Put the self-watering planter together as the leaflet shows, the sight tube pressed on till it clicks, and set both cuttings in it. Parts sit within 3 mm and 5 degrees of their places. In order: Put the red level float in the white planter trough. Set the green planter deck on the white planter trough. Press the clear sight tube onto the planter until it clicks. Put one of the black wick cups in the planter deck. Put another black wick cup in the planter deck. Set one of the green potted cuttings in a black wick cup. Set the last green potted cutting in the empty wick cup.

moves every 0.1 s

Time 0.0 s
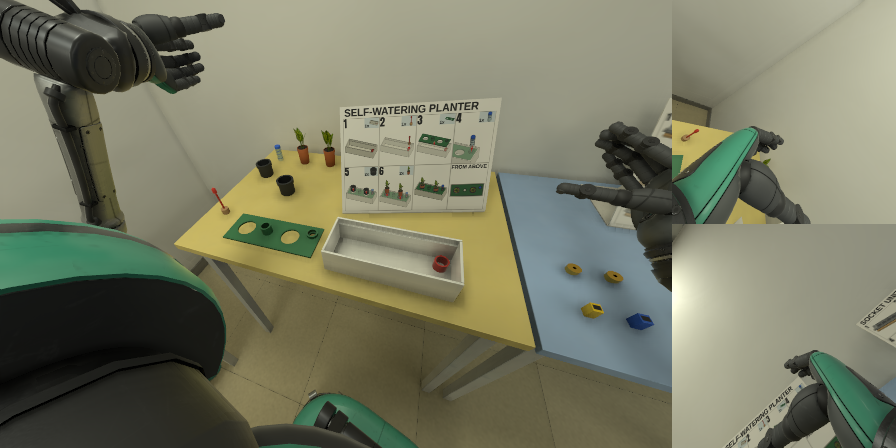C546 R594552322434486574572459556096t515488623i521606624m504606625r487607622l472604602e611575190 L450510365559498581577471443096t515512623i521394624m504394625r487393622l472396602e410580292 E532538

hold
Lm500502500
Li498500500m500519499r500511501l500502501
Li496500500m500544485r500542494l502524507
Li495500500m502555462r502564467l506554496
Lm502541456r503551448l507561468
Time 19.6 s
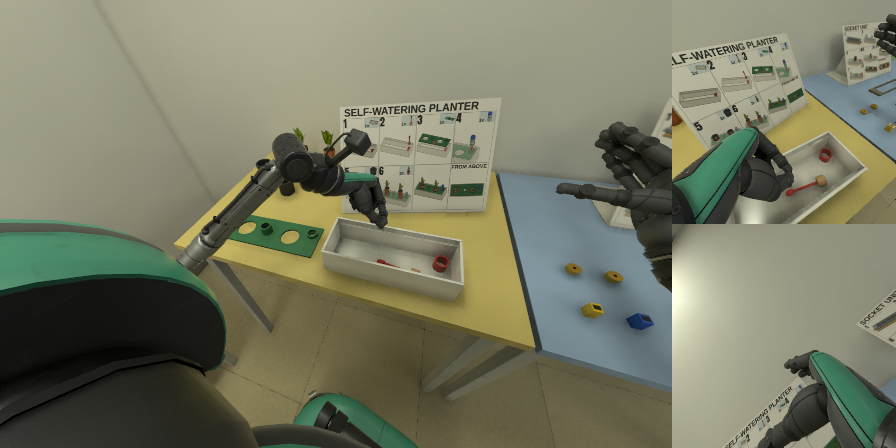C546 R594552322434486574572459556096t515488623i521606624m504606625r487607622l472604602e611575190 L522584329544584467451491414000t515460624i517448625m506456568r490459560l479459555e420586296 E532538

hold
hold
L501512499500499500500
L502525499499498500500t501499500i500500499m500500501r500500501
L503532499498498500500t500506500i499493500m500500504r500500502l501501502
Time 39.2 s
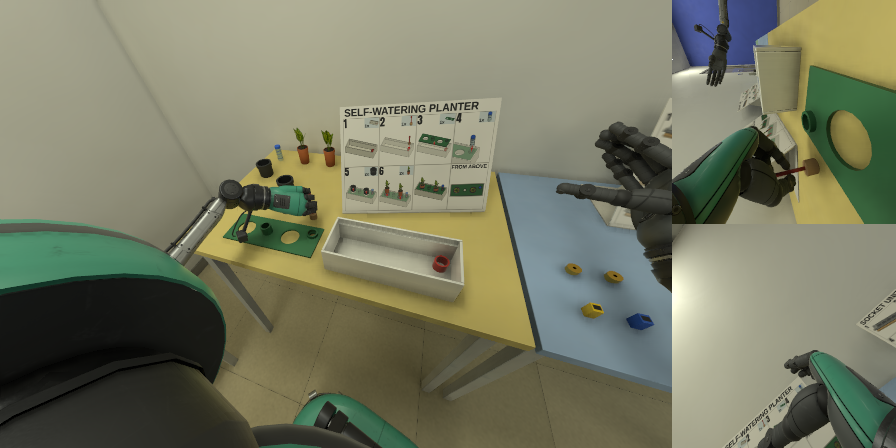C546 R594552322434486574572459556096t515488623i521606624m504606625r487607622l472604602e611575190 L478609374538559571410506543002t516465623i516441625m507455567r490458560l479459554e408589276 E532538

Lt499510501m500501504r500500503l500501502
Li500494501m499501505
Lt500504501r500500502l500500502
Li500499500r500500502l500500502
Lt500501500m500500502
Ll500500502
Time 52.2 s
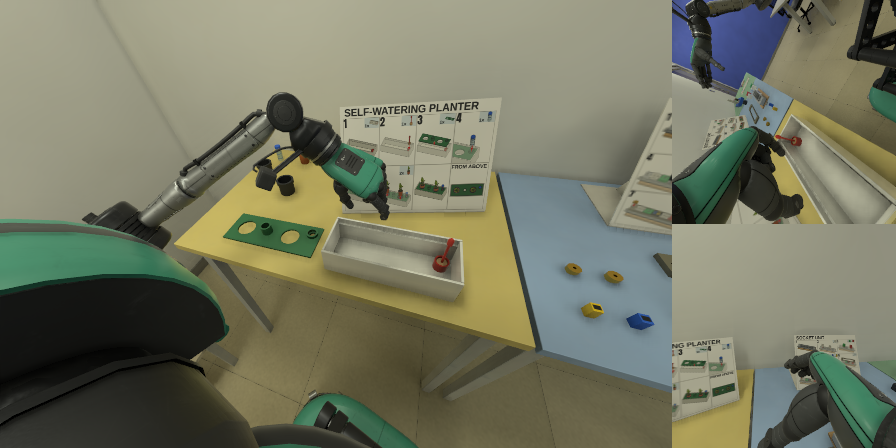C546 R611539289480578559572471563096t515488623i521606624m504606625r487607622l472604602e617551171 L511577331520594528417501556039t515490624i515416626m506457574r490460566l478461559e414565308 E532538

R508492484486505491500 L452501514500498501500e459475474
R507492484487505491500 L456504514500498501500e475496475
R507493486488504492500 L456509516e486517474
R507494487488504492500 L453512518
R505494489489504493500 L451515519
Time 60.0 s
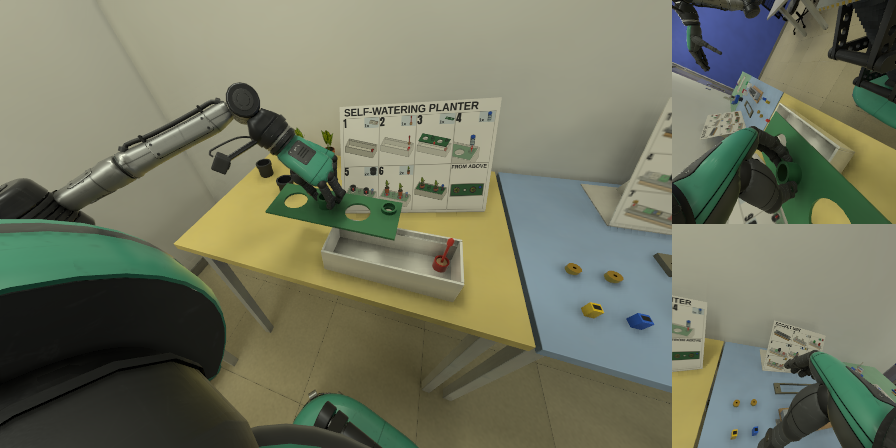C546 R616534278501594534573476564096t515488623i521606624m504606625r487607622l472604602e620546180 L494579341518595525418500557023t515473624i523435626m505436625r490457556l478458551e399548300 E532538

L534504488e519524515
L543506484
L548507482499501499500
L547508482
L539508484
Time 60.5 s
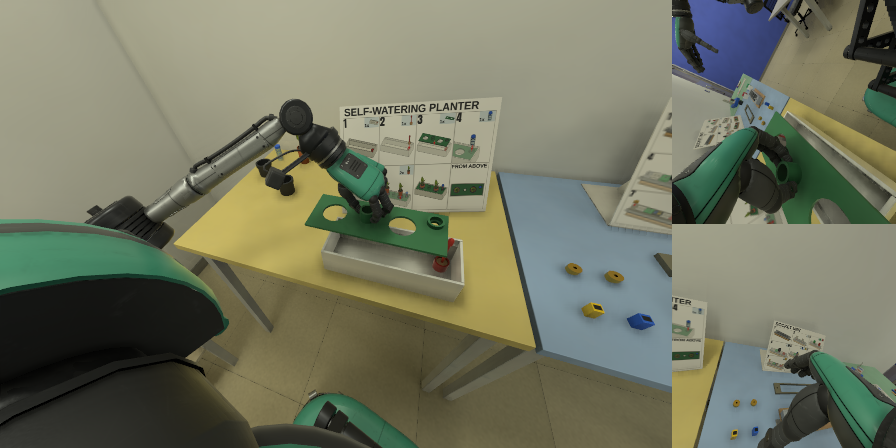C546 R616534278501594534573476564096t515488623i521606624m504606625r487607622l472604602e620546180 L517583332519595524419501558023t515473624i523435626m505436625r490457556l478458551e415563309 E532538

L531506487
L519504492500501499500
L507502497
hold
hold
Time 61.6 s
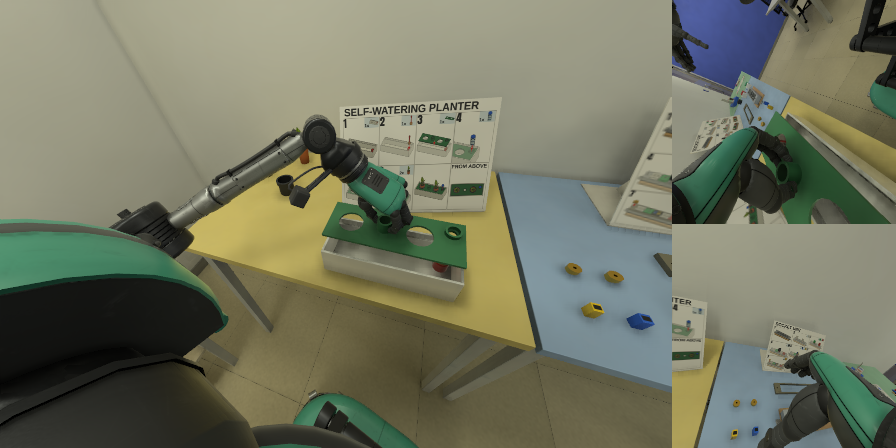C546 R616534278501594534573476564096t515488623i521606624m504606625r487607622l472604602e620546180 L523586330519594528418499557023t515473624i523435626m505436625r490457556l478458551e420568311 E532538

L499518499
L500517500
L500515500
L499511500
L499508499
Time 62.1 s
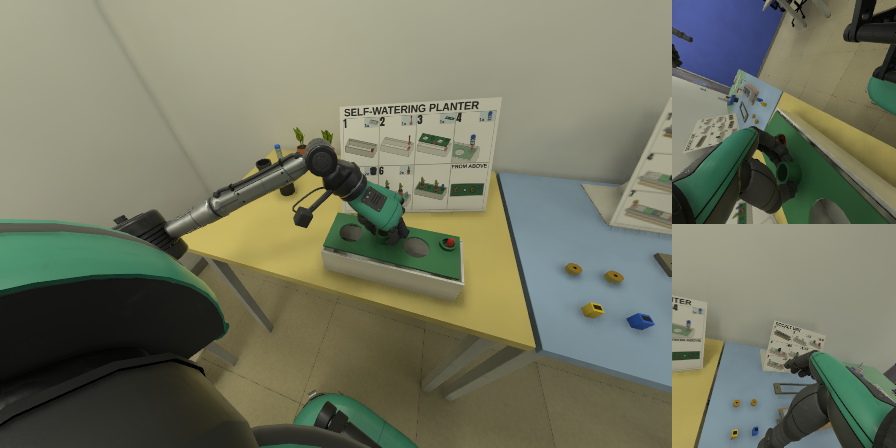C546 R616534278501594534573476564096t515488623i521606624m504606625r487607622l472604602e620546180 L523596329519593530418498557023t515473624i523435626m505436625r490457556l478458551e418570308 E532538

L500503498
L501501496
L502499496
L502500497
L501501498498500500500
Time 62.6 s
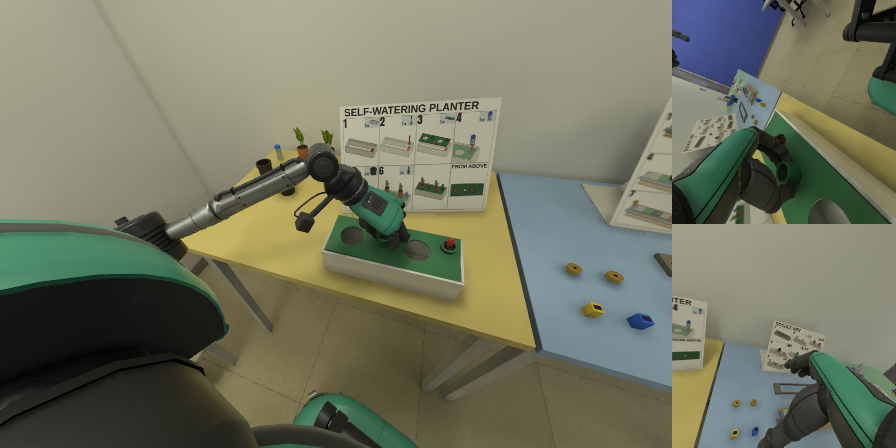C546 R616534278501594534573476564096t515488623i521606624m504606625r487607622l472604602e620546180 L524597328519593530418498557023t514473624i523435626m505436625r490457556l478458551e418570308 E532538

L500503500496500500500
L500504501495500500500
L499504501495500500500
L499504501
L499504501
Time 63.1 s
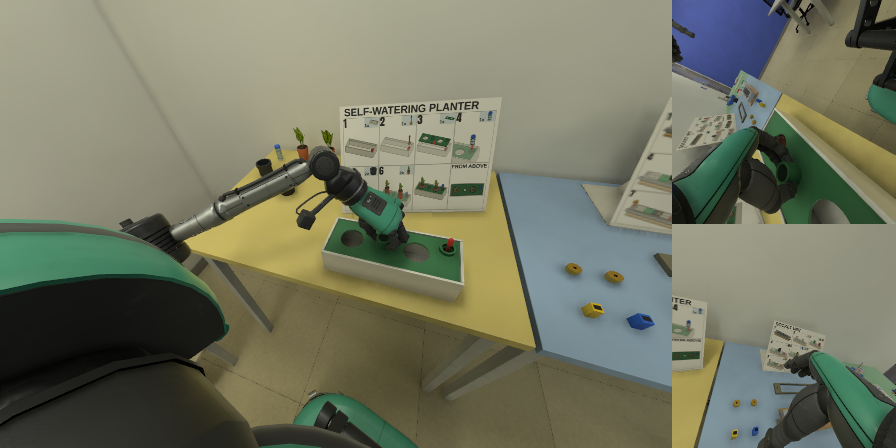C546 R616534278501594534573476564096t515488623i521606624m504606625r487607622l472604602e620546180 L524599329519595524418502557023t514473624i523436625m505436625r490457556l478458551e419572308 E532538

L499503501
L499502501
L499501500
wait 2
Lt503473490i498516494m500514494
L500500500t501492498i499505499m500504499
Lt500501500i500499500m500499500
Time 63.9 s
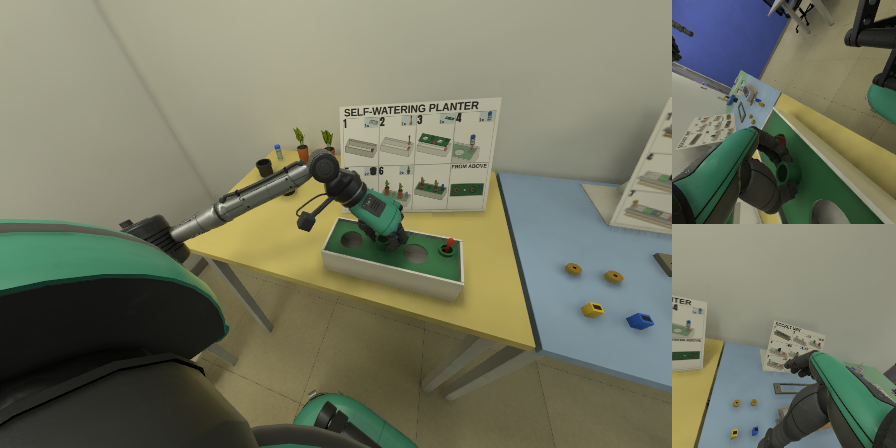C546 R616534278501594534573476564096t515488623i521606624m504606625r487607622l472604602e620546180 L523601329519595524418502557024t514474624i523435626m505436625r490457556l478458551e419572308 E532538

Lt500501500i500498500
Lt500501500i500498500m500498500
L499498500t500501500i500498500m500498500
L500486500t500505500i500494500m500494500r500501502l500501501
L498473502t500510500i500488499m501487499r500502504l500501504
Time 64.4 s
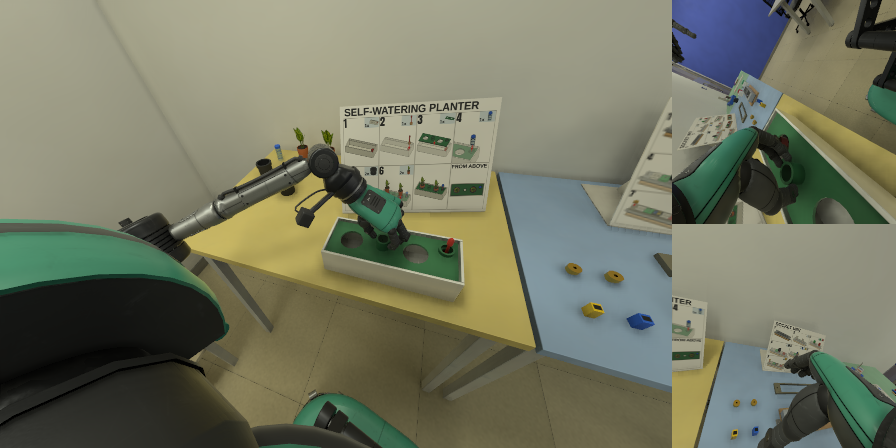C546 R616534278501594534573476564096t515488623i521606624m504606625r487607622l472604602e620546180 L523597329519595524418502557034t514478624i524429626m505430625r490457557l478459551e419571308 E532538

L489471510499498500500t501510500i500488499m501487499r500503505l500501503
L478478519499495500500m501492500r500501506l501501505
L468487528499492500500i500497500
L461493533499491500500r500500504l500500503
L459495535499491500500l500500502
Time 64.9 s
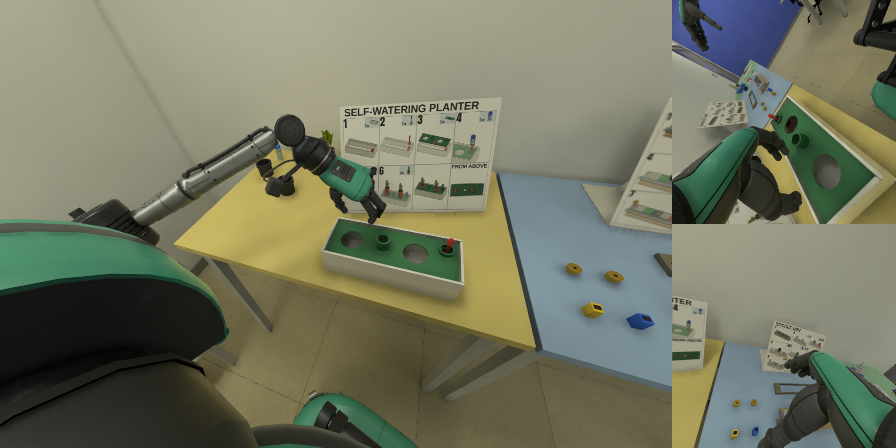C546 R616534278501594534573476564096t515488623i521606624m504606625r487607622l472604602e620546180 L508588342516596524411503546053t515487624i524419625m506419625r490459564l478460557e411562306 E532538

L459496536499491501500r500500502l500500502
L459496536499490501500r500500502e481474491
L459496535500490501500
L459495535500491501500l501501501
L459496535499491501500
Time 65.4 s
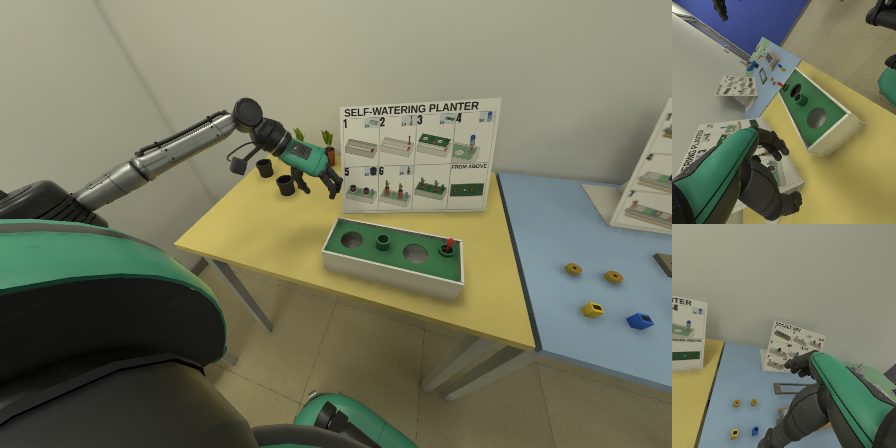C546 R616534278501594534573476564096t515488623i521606624m504606625r487607622l472604602e620546180 L486586362511596525405503530053t515487624i524419625m506419625r490460566l479461559e401550302 E532538

L459496535499490501500
L459496535500490501500
L461496533500491501500
L465496530499492501500
L472497524499493501500
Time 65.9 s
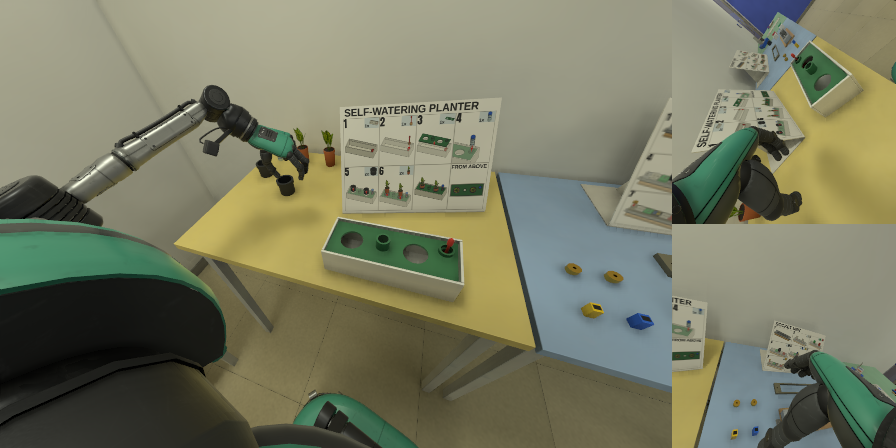C546 R616534278501594534573476564096t515488623i521606624m504606625r487607622l472604602e620546180 L465584380507597525401503514053t515487624i524419625m506419625r490460566l479461560e401548302 E532538

L480499517500495501500
L489499509
hold
L500500500500500500500
hold
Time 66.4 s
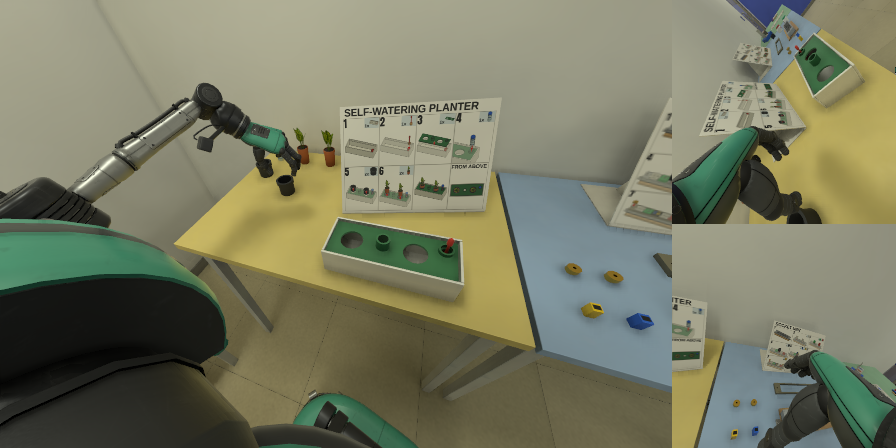C546 R616534278501594534573476564096t515488623i521606624m504606625r487607622l472604602e620546180 L461584384505597525401503511053t515487624i524419625m506419625r490460566l479461560e402549303 E532538

hold
hold
L500499500 B502506497
B505518493
B508530488
B511540484
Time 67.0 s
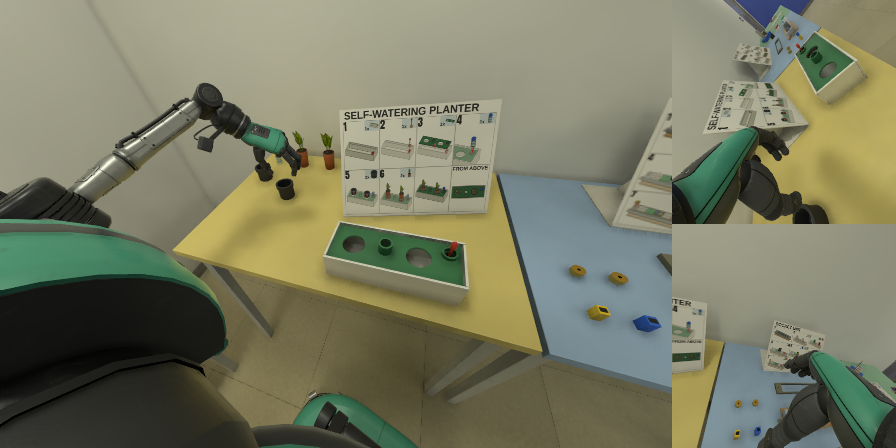C545 R616535278501594535573476564096t515488623i521606624m504606625r487607622l472604602e617546182 L461583384505597525401502511053t515487624i524419625m506419625r490460566l479461560e400550306 E533538

B513549481
B515556478
B517560475
B518561475
B517559476
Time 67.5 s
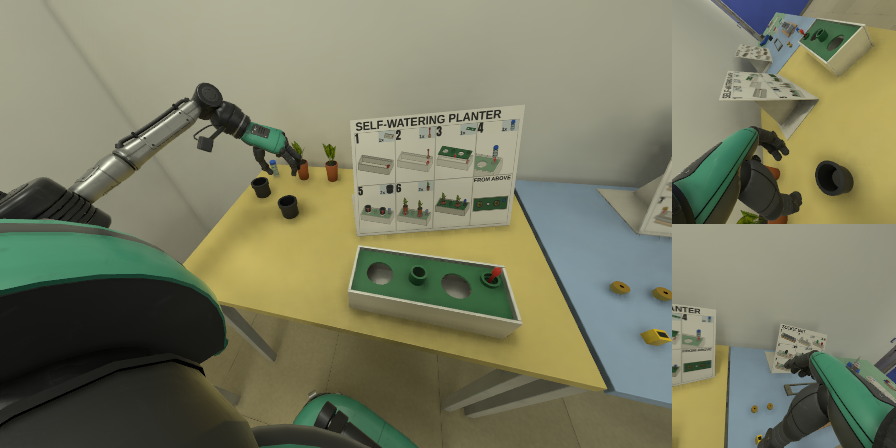C546 R616534278501594534573476564096t515488623i521606624m504606625r487607622l472604602e620546180 L461584384505597525401503511053t515487624i524419625m506419625r490460566l479461560e402549303 E532538

B515555478
B513549480
B511541483
B508530488
B505517493
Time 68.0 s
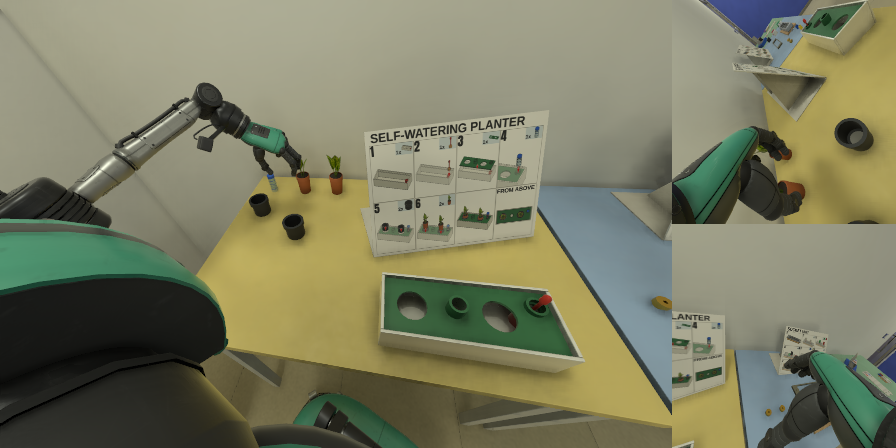C546 R616534278501594534573476564096t515488623i521606624m504606625r487607622l472604602e620546180 L461584383506597524401503511053t515487624i524419625m506419625r490460566l479461560e402549303 E532538

hold
hold
hold
hold
hold
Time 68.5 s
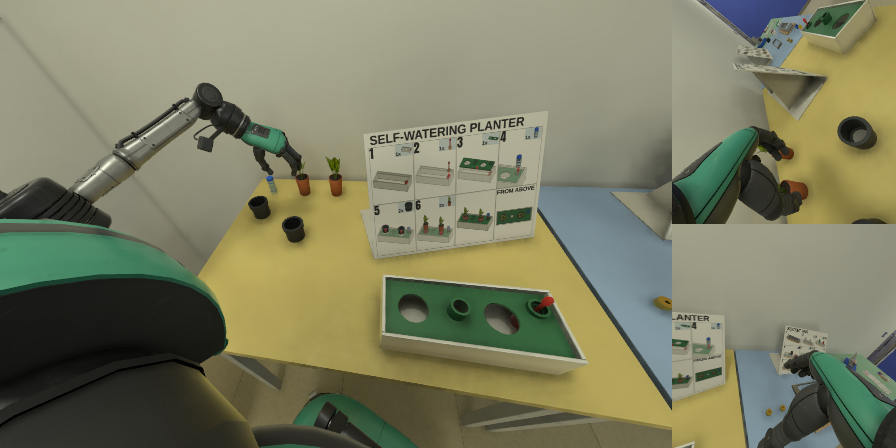C546 R616534278501594534573476564096t515488623i521606624m504606625r487607622l472604602e620546180 L461584384505597525401503511053t515487624i524419625m506419625r490460566l479461560e402550303 E533538

hold
hold
hold
E494501
E474507
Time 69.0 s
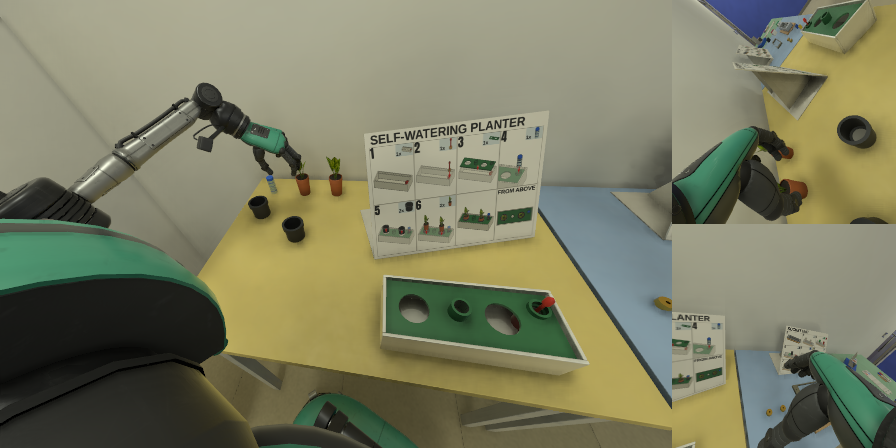C546 R616534278501594534573476564096t515488623i521606624m504606625r487607622l472604602e620546181 L461584383505597525401503510053t515487624i524419625m506419625r490460566l479461560e401549302 E532539

E443515
E417522
E407525
E419522
E448514
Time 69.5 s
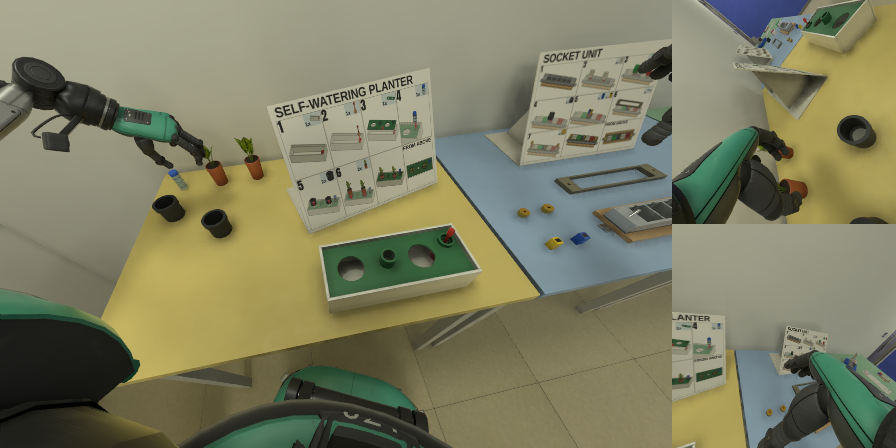C552 R593532313489594533548476585096t515488623i521606624m504606625r487607622l472604602e629544223 L411582361497597525403503477053t515487624i524419625m506419625r490460566l479461560e382547265 E513544

hold
hold
hold
hold
hold
hold
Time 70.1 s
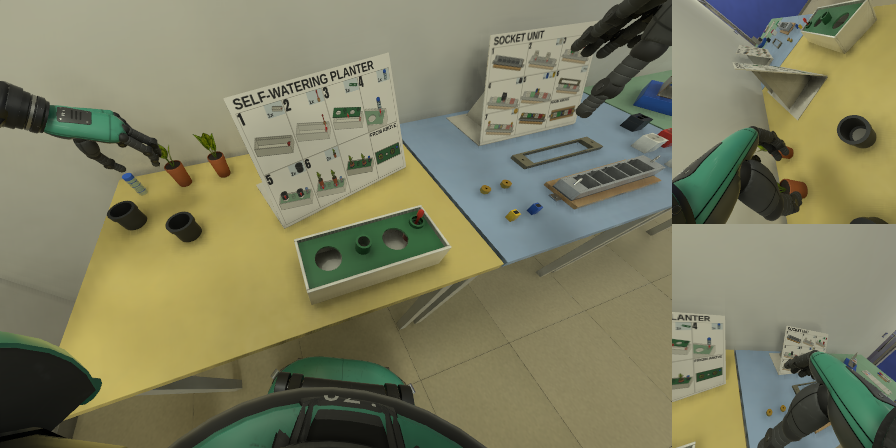C554 R581531325485594531536476590096t515488623i521606624m504606625r487607622l472604602e629543240 L395581348493597524407503464053t515487624i524419625m506419625r490460566l479461560e379546249 E505546

L499504494500498500500e494477489
Re499502502 L500507489500496501500e492441481
Re499500501 L499509486500494501500e497429484
L491509491500492501500e502453492
Re501499498 L473511503500490501500
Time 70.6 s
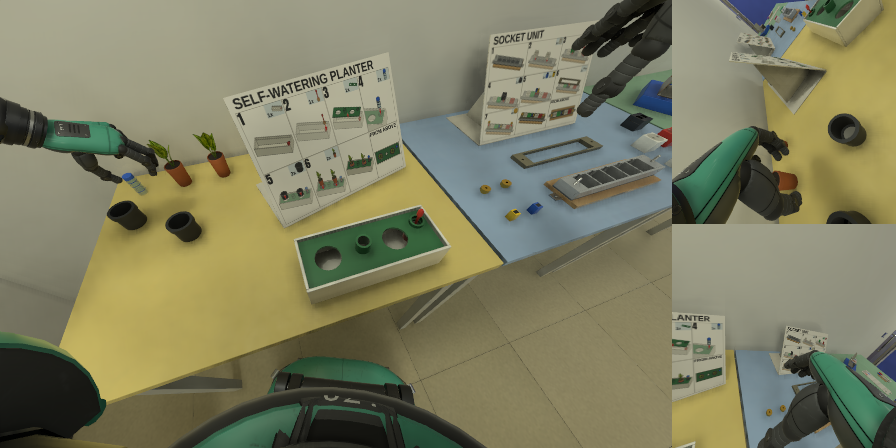C554 R581531325485594531536476590096t515488623i521606624m504606625r487607622l472604602e628543240 L392585344490597523410501456053t515487624i524419625m506419625r490460566l479461560e377523243 E505546

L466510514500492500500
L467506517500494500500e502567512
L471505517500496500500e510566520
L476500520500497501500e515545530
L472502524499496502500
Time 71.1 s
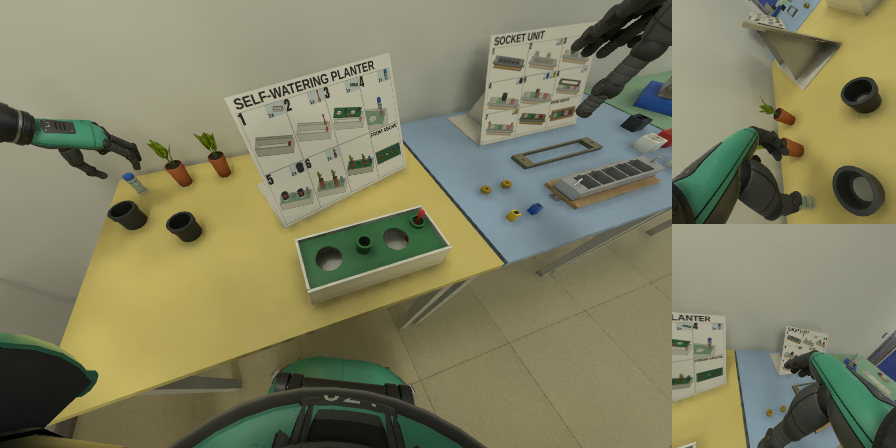C554 R581531325485594531536476590096t515488623i521606624m504606625r487607622l472604602e629543240 L375588354487597522416501446053t515487624i524419625m506419625r490460566l479461560e380550252 E505546

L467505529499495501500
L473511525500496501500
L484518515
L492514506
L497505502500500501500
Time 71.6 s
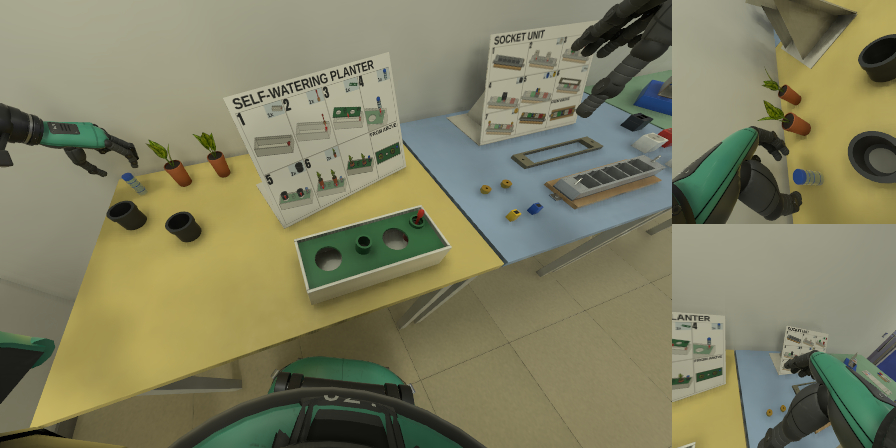C554 R581531325485594531536476590096t515488623i521606624m504606625r487607622l472604602e629543240 L365594363486597521418501443053t515487624i524419625m506419625r490460566l479461560e389553269 E505546

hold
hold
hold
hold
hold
